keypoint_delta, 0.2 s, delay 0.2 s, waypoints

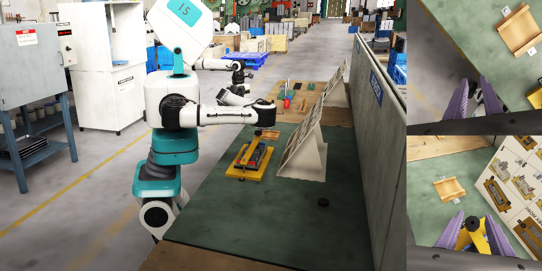R 241 538 1496, 63 67 40, 54 0 -84, 46. L 172 551 1744, 0 100 0, 64 0 -77, 26. Base. Camera 668, -1 36 93, 100 3 0

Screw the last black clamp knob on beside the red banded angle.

R503482463501499500501499500 L500500500500500499500499499 B500500500
